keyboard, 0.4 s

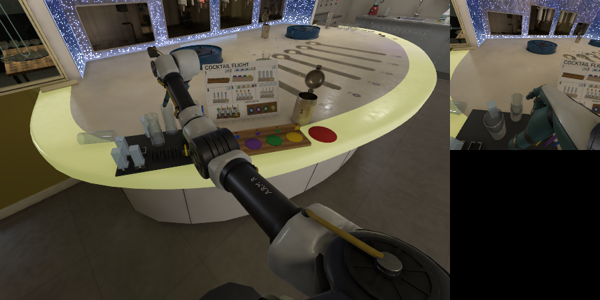R -223 352 701, -50 87 1, 2 0 100, 62, tips 15 -6 125, 15 99 125, 6 44 74, -10 40 66, -21 39 59. Base. Head -35 41. Camera 595, 0 67 74, 100 -1 0

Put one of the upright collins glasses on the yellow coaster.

> d2 r1 s1 B 5 3 -0.6
